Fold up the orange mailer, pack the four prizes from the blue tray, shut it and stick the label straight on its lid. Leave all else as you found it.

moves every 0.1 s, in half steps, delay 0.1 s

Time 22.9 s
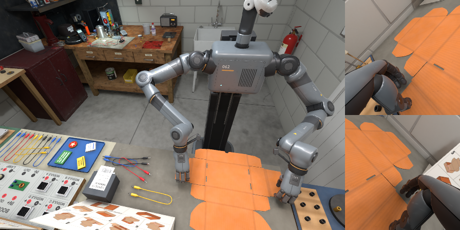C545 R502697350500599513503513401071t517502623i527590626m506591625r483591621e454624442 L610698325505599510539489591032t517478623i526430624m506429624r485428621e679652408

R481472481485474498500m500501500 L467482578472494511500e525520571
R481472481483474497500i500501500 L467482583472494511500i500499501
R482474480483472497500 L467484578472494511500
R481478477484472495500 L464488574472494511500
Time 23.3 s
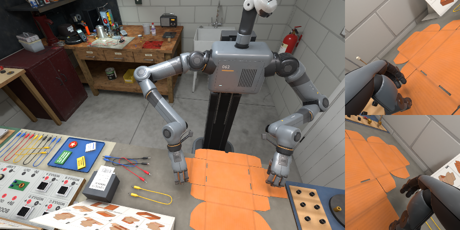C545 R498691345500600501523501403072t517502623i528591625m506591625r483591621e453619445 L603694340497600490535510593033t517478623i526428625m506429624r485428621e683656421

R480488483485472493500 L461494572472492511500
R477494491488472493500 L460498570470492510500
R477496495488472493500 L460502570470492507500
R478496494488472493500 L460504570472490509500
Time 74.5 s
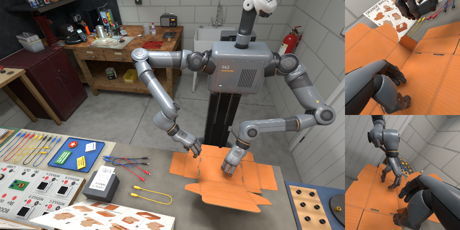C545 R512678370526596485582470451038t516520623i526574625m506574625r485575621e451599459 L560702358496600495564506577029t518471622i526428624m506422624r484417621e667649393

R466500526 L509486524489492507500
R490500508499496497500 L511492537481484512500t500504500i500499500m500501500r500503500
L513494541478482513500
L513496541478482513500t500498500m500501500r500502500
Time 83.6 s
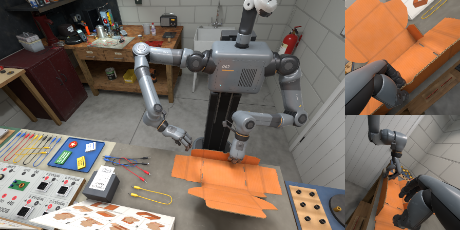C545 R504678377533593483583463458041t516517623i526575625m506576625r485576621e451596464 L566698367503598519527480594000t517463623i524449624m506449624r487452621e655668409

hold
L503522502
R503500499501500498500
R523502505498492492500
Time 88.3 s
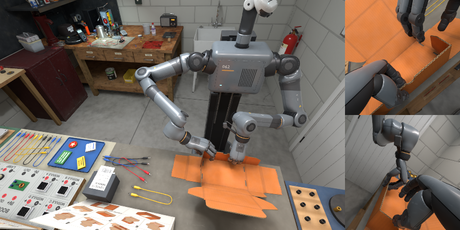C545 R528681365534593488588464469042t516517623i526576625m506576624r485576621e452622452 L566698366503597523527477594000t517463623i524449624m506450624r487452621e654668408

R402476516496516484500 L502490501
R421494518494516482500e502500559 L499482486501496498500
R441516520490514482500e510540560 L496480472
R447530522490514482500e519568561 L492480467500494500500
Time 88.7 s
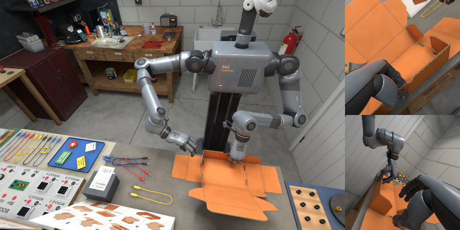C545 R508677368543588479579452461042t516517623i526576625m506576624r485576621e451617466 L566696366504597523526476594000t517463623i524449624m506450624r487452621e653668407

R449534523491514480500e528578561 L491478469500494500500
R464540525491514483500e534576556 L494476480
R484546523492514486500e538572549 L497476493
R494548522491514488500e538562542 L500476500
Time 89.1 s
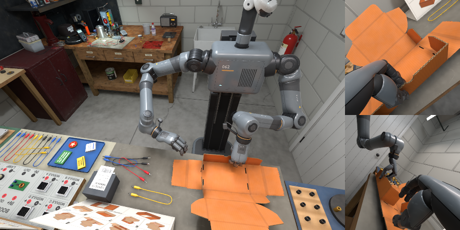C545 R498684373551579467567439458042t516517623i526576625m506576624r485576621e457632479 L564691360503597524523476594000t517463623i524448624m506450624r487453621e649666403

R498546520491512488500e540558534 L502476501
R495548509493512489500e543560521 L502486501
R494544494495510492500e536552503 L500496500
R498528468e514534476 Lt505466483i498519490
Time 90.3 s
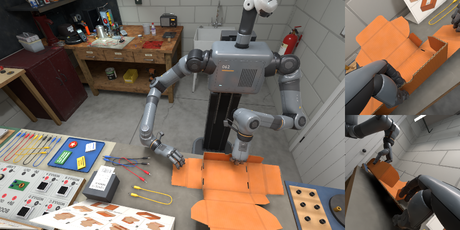C545 R496697361555571456555430455042t516517623i526576625m506576624r485576621e467653473 L564686360503597523523477595000t517463623i524448624m506450624r487453621e648666402

hold
R502500501
hold
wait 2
R500484496498496499500 L500530500
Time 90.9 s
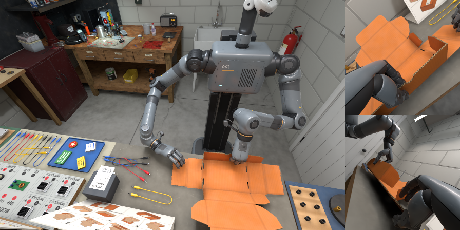C545 R496697361555571456555430455042t516517623i526576625m506576624r485576621e467653473 L564686360503597523523477595000t517463623i524448624m506450624r487453621e648666402

R503466488498492499500 L500558500
R514450480498488499500 L502570501
R527442479499484497500t501501500e484484469 L501564498
R536440480497484493500e487488471 L502542501
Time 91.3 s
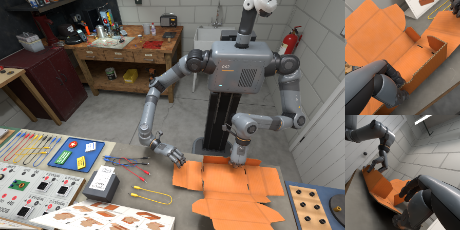C545 R497691359557570458557429459043t516517623i526576625m506576624r485576621e466652471 L564696360503597523523477595000t517463623i524448624m506450624r487453621e650667405

R540444480495488492500
R544452477495492490500
R550458479492492486500t500503500 L500520500505500499500
R554468481491490483500 L502520501
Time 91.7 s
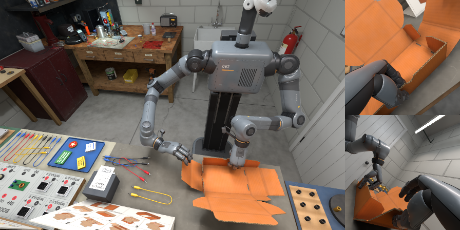C545 R506678356565566461556425467043t517516623i526576625m506576624r485576621e464651465 L564698360503598522523478595000t517464623i524449624m506451623r488454620e650668405

R553478483491490483500
R553484483492490486500e518520471
R555490482496488491500t500502500
R562492482499486497500
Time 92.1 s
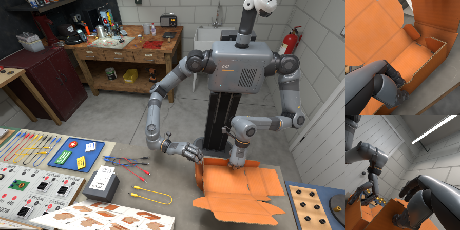C545 R518672353575555463550417476042t517518623i526576625m506576624r485576621e468656460 L564698359503597523523477595000t517464623i524449624m506451623r488454620e650668405

R566496484502486504500
R562510486504488512500
R552522487505492515500e495490469
R531518491504496509500
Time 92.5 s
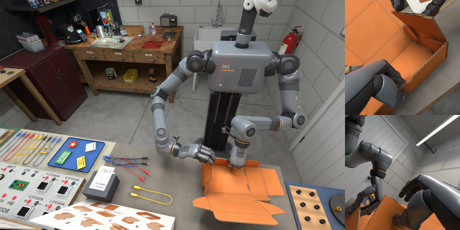C545 R532672350577558471554418480041t517518624i526576625m506576624r485576621e470657452 L564698359502597523523477595000t517464623i524449624m506451623r488454620e650668405

R512508496502498504500
Rt500501500
hold
R499500497
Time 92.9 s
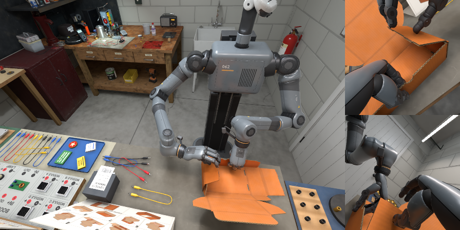C545 R535674349574562474559421480041t516518623i526576625m506576624r485576621e469655449 L564698359503597523523477595000t517464623i524449624m506451623r488454620e650668405

R487484499501502503500t501500500
R473466502503504507500
R467458504505506508500
R463458503503504507500
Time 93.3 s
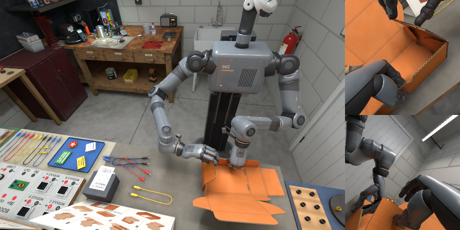C545 R533670350572564474560423478041t517518624i526576625m506576624r485576621e466653451 L564698359502597523523477595000t517464623i524449624m506451623r488454620e650668405

R448472506504500509500
R432488508504498512500e477464512
R425494508504498512500e479466511
R425494508505498510500e483472509
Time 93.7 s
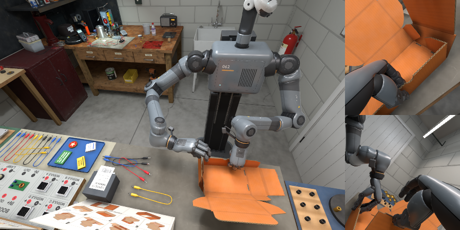C545 R521664352567570475566429476041t517518624i526576625m506576624r485576621e461645454 L564698359502597523523477595000t517464623i524449624m506451623r488454620e650668405

R428496508505496510500e484472504
R431496505504496509500
R457496502503498507500
hold
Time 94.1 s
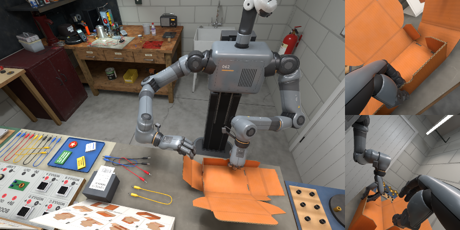C545 R506663355562576478571435475041t517518624i526576625m506576624r485576621e458639455 L564698359502597523523477595000t517464623i524449624m506451623r488454620e650668405

R499502497
hold
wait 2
R499504495
hold
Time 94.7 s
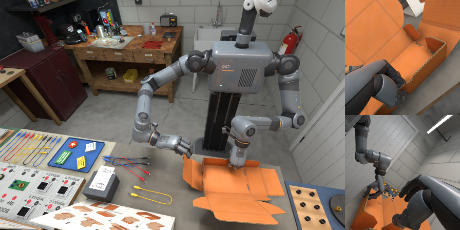C545 R504662355561577479572436475041t517518624i526576625m506576624r485576621e457639455 L564698359502597523523477595000t517464623i524449624m506451623r488454620e650668405

R499504495
hold
hold
hold
R518512497503496511500i500499500m500499500r500499500
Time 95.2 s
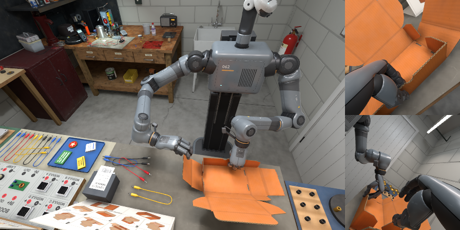C545 R504663355561577479572436475041t517518624i526576625m506576624r485576621e457639455 L564698359502597523523477595000t517464623i524449624m506451623r488454620e650668405

R536524498506490525500i500499500m500500501
R543530498507488530500t500504500i500498500m500499500
R544530496506488529500t500501500m500498500r500499500
R543528498506490529500t500504499i500497499m500498499
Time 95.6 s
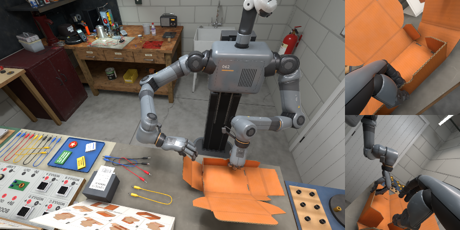C545 R509667355550585485582448477040t517519624i526575625m506576625r485575621e457636452 L564698359502597523523477595000t517464623i524449624m506451623r488454620e650668405

R542528500507490527500t500499500i500499500m500499500r500499500
R544528501507490527500t499500500m500499500r500499500e500482465
R545530499506488529500t500498500i500502500m500501500r500498500
R543530498506488529500t500504500i500498500m500499500r500499500
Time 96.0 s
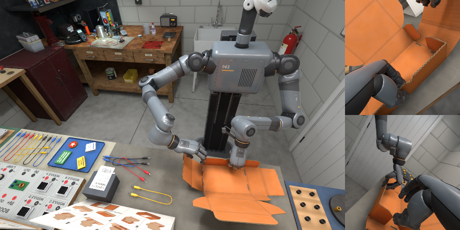C545 R519674356532595493593467482036t517520623i526573624m506574625r485574621e457633445 L564698359503597523523477595000t517464623i524449624m506451623r488454620e650668405

R542530497506490529500t500501500i500499500
R527536498506494532500t500504500i500498500m500498500
R514544497505498534500t500499500i500501500m500499500
R507546497504500535500
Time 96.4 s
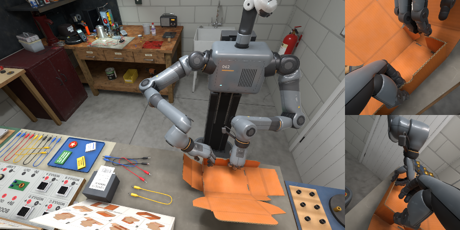C545 R526681356509600499599491488034t517522623i526572624m506573625r485573621e459633435 L564698359502597523523477595000t517464623i524449624m506451623r488454620e650668405

R507548497503500537500i500501500
R507558497503500534500
R507564497502500527500
R501544498501500514500
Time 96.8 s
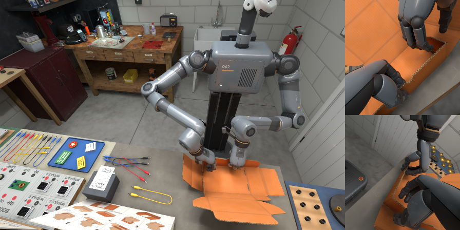C545 R526692356483598502598517488035t517521623i526573624m506573624r485573621e463634428 L564698359502597523523477595000t517464623i524449624m506451623r488454620e650668405

R499516497500500504500
hold
Rt500502500i500498500m500497500r500498500
Rt500504500i500496500m500495500r500495500
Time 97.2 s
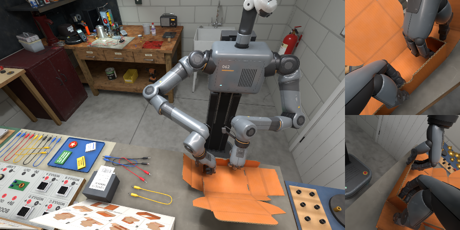C545 R527697356476597503596524488035t517521623i526573624m506573624r485573621e465636427 L564698359502597523523477595000t517464623i524449624m506451623r488454620e650668405

Ri500496500m500495500
Rt500504500i500496500m500495500r500495500
Rt500503500i500496500m500495500r500495500
Rt500503500i500496500m500495500r500495500
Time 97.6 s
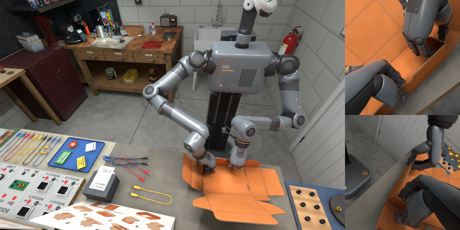C545 R527697356476597503596524488026t517525623i526569624m506567625r486568621e464636427 L564698359502597523523477595000t517464623i524449624m506451623r488454620e650668405

Rt500503500i500496500m500495500r500495500
Rt500503500i500496500m500495500r500495500
Rt500503500i500496500m500495500r500495500
Rt500504500i500496500m500495500r500495500
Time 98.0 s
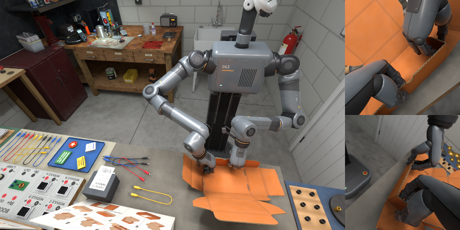C545 R527697356476597503596524488017t517529623i525564624m506561625r486562621e464636427 L564698359502597523523477595000t517464623i524449624m506451623r488454620e650668405

Rt500504500i500496500m500495500r500495500
Rt500504500i500496500m500499500r500495500
Rt500504500i500495500m500500499r500495500
Rt500504500i500495500r500495500
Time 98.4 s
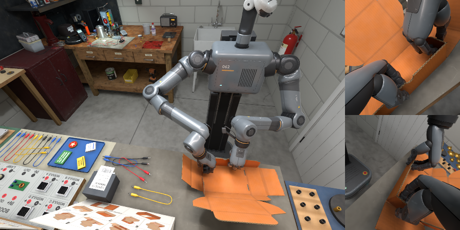C545 R527697356476597503596524488008t517533623i525559625m506557625r487556621e464636427 L564698359502597523523477595000t517464623i524449624m506451623r488454620e650668405

Rt500504500i500495500r500500499
Rt500504500i500500499r500501499
R497504498t500504500i500501499
Rt500504500
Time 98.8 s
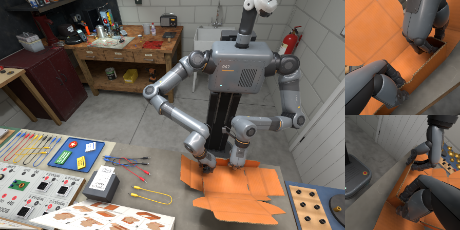C545 R527697356476597503596524488003t517537623i524556625m506557624r487555621e465636427 L564698359502597523523477595000t517464623i524449624m506451623r488454620e650668405

Rt500505498i500496499m500499500
Rt502517493i499488496m500495498r500498499
Rt504529485i498481492m500491496r500496498
Rt505532482i498479490m500490495r500495498
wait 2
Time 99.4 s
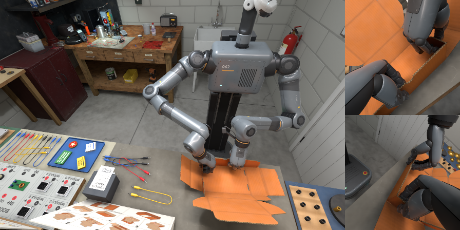C545 R527697356476597503596524488000t517542622i524556624m506556624r487555620e464636427 L564698359502597523523477595000t517464623i524449624m506451623r488454620e650668405

R502500497502492501500t505531483
R504500498502482501500
R505500499500478500500
R507502497499480502500
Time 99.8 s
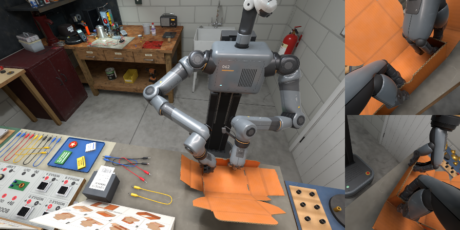C545 R527697356476597501597524496000t517542622i524556624m506556623r487554620e465636426 L564698359502597523523477595000t517464623i524449623m506451623r488454620e650668405

R504514498499488502500 L502510501
R501526498 L502502501t503473488i499513494m500506497
R498526499502500501500 L502502504t501491497i500505498m500503499r500501499
Lt500501500i500501500m500500499r500500499
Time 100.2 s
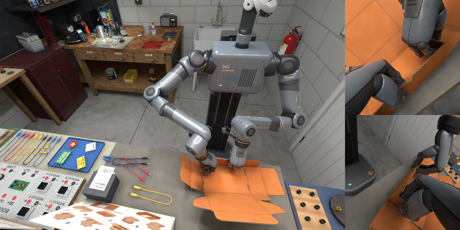C545 R528698355476597498597524504000t517541623i524554623m506555623r487554620e466636424 L564698360503597524523476595000t517463623i524448624m506450624r487454620e650668405

Lt500502500i500500499m500499499r500499500
Lt499502500i500499499m500498499r500498500
R496522500 Lt499502500i500499499m500498500r500497500
Lt500506500i501494500m500493501r499493500
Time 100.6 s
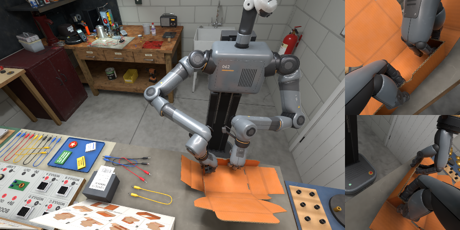C545 R528698355476597498597524504000t516540623i524554623m506554623r487554620e466636424 L564698360503597524523476594002t517466623i524446624m506448623r487452620e650668405

Lt500510500i501487500m500485501r498482501
Lt500510500i502483500
Lt500506500i501489501m500489500r499490500
Lt500502500i500496501r499493500
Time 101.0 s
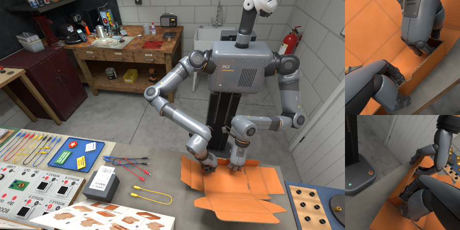C545 R528698355476597498597524504000t516540623i524554623m506554623r487554620e466636424 L565698360503597524523476594026t517475623i526431624m506434624r486436621e650668405

hold
R496522500 L498496496
L501470498i500501500
L503442502e498488485
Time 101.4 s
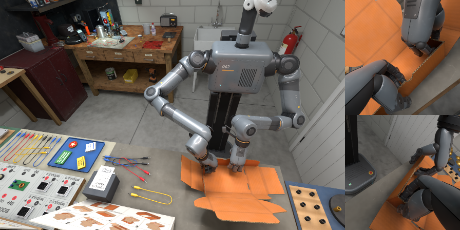C545 R528698355476597498597524504000t516540623i524554623m506554623r487554620e466636424 L564698360503597524523476594029t517476623i526430625m506431624r485431621e650668405

L507430504e495486481
L511434502498502499500t500501500i500499500m500498500r500498500e499490483
L527456498492510502500
L547478488484516507500t500502500i500498500m500498500r500498500
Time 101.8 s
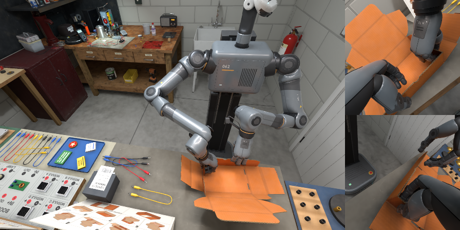C545 R528698355476597498597524504000t516540623i524554623m506554623r487553620e466636424 L567682362503598522524478595030t517477623i526430625m506430624r485430621e650666402

L558488486480520509500i500498500
L559490484478522510500t500503500i500497500m500498500r500498500
L557492483478522510500
L557492483479520508500t500503500i500498500m500497500r500497500
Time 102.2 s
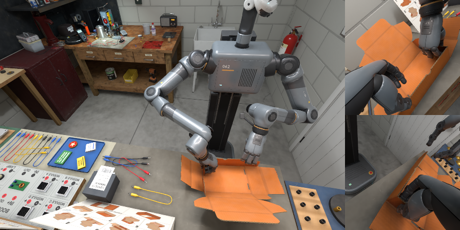C545 R528698355476597498597524504000t516540623i524554623m506554623r487553620e466636424 L579679359498600506539495592035t517479623i526427625m506428624r485427621e666663409

L558490486479520508500
L558490486479522508500t500502500i500498500m500497500r500498500
L559492484479522508500t500502500
L556494480480522509500r500499500
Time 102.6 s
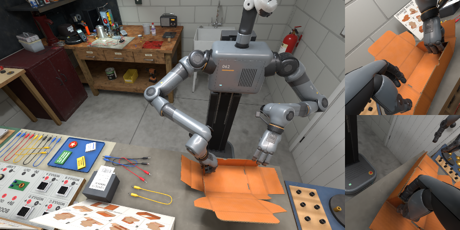C545 R528698355476597498597524504000t516540623i524554623m506554623r487553620e466636424 L592676356492599490554513583040t517481623i526425625m506425624r485425621e683656422

L549502469485526510500e557438541
L541512455491530511500e547430512
L538516446494532510500
L538514446494534510500
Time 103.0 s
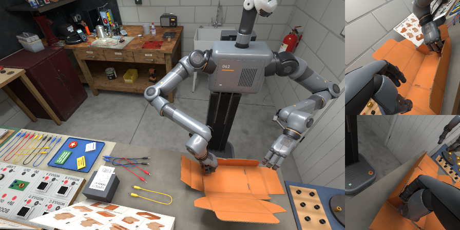C545 R528698355476597498597524504000t516540623i524554623m506554623r487553620e466636424 L602677349482597483569525568042t517482623i526425625m506424624r485424621e695643430

L535512449494532510500
L536512452495528509500e512426461
L537512450494528506500e500470469
L537514450493530508500e488516477
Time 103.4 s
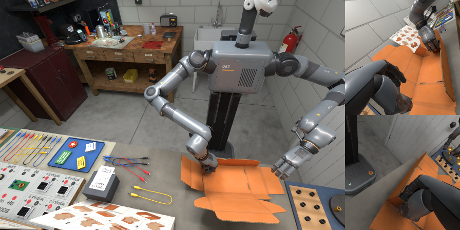C545 R528698355476597498597524504000t516540623i524554623m506554623r487553620e466636424 L610679339472594483581533549042t517482623i526425625m506424624r485424621e701625423

L525510462495526509500
L509504482
L499502495
hold
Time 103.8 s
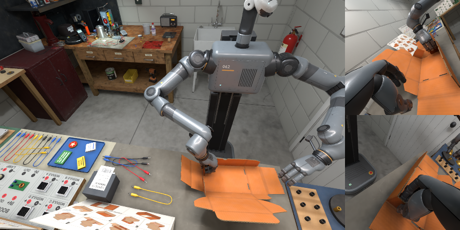C545 R528698355476597498597524504000t516540623i524554623m506554623r487553620e466636424 L614680333465593485585538536042t517482623i526425625m506424624r485424621e698630420

hold
hold
hold
L495504492
hold
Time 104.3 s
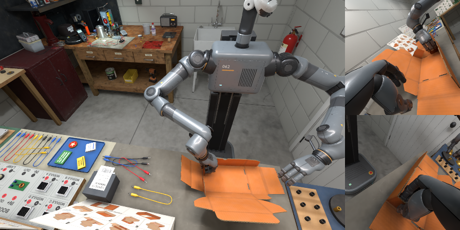C545 R528698355476597498597524504000t516540623i524554623m506554623r487553620e466636424 L614680333466593485585538536042t517482623i526425625m506424624r485424621e698629420

L497504493
hold
hold
L506520471501508503500
L514536445499514506500
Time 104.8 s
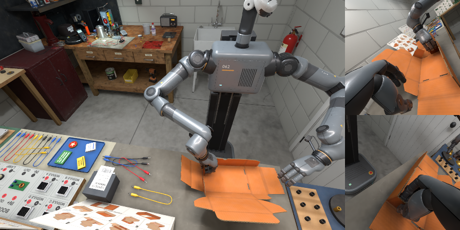C545 R528698355476597498597524504000t516540623i524554623m506554623r487553620e466636424 L614681332466593485585538536042t517482623i526425625m506424624r485424621e698630419

L516542435498516508500
L513542436499516506500m500499500
L499540439498516503500t500499500m500501500
L487538441499518502500i500501500r500501500
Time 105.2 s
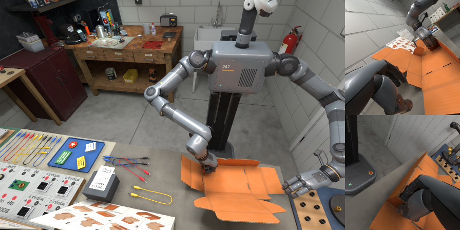C545 R528698355476597498597524504000t516540623i524554623m506554623r487553620e466636424 L617689321460591488587542526042t517482623i526425625m506424624r485424621e688642411

L480538441500518500500t500496500i500502500m500501500
L476536446500516500500t500498500m500501500r500502500
L465530469500510500500t500496500i500503500r500503500
L454520491t501487498i499508499m500504500r500505500
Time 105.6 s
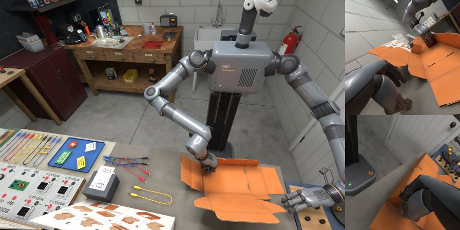C545 R528698355476597498597524504000t516540623i524554623m506554623r487553620e466636424 L613696309457590493589544514038t517480623i526426625m506425624r485425621e673647396

L451516501t500497500i500504500e489506496
L450514505i500501500m500500501r500501500e494504499
L470508515t499505501m500502500
L490500524t500505500i500496500m500499500r500497500
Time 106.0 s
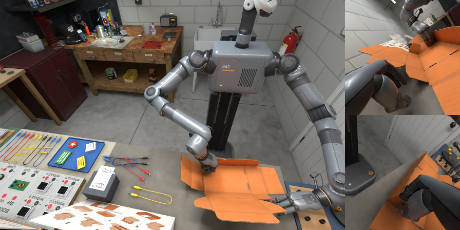C545 R528698355476597498597524504000t516540623i524554623m506554623r487553620e466636424 L603700309457590494589544512028t517474623i526431624m506428624r485430621e669648394

L504496528t500504500r500498500
L505494526t500503500i500496500m500498500r500497500
L506498525t500504500i500495500m500497500r500497500
L503502525i500496500
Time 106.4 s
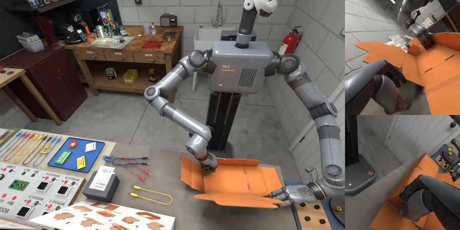C545 R528698355476597498597524504000t516540623i524554623m506554623r487553620e466636424 L602699315457590493589544513036t517479623i526427625m506427624r485427621e674649399

L503506542501498503500i500497500
L502510559500494504500r500499500
L499512567500494504500
L496512565501494503500t500498500i500502500m500502500r500502500e539494556
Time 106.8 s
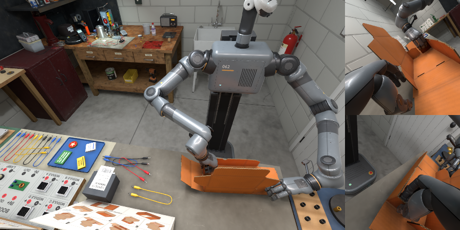C545 R528698355476597498597524504000t516540623i524554623m506554623r487553620e466636424 L603699325455589492588545515042t517482623i526422625m506424624r485424621e681649408

L478510552502492497500t500497500i500501500m500501500
L461506537503490490500t501489499i500506500m500503500r500504500
L451504531506488487500t502478495i499512498m500506498r500503500
L450504528504488486500t502475493i499514497m500508498r500504500
